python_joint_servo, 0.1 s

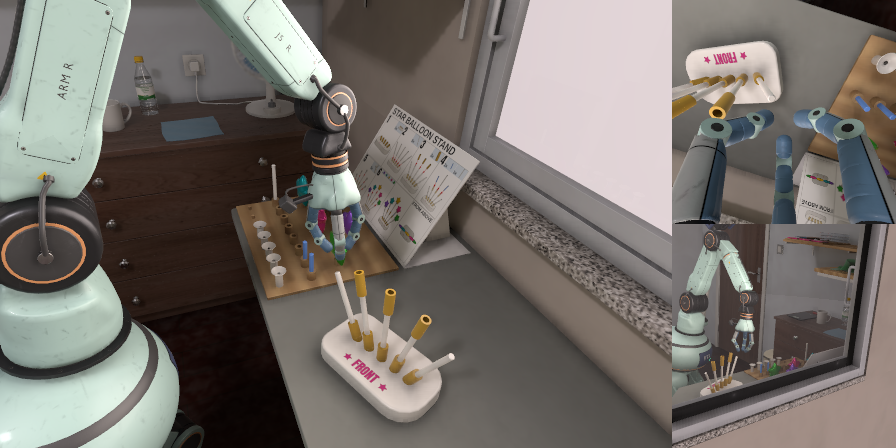R joints 21 10 123 -9 37 -58, 343 -177 193, -1 -16 -99, 71 69 -12, 25, tips 0 -21 147, 18 10 146, -17 10 146. Torso joints 258. Base. Camera -148 -546 652, 66 51 -56, 62 -78 3
arm.servo_j([0.367, 0.177, 2.141, -0.164, 0.644, -1.013])
arm.gripper.move(0.025)
arm.move_thumb(0.000, -0.021, 0.147)
arm.move_index(0.018, 0.010, 0.146)
arm.move_middle(-0.017, 0.010, 0.146)
torso.move(0.258)
base.move(0.000, 0.000, 0.000)

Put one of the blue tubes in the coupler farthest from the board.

arm.servo_j([0.285, 0.230, 2.120, -0.097, 0.626, -0.896])
arm.gripper.move(0.026)
arm.move_index(0.018, 0.010, 0.147)
arm.move_middle(-0.018, 0.011, 0.147)
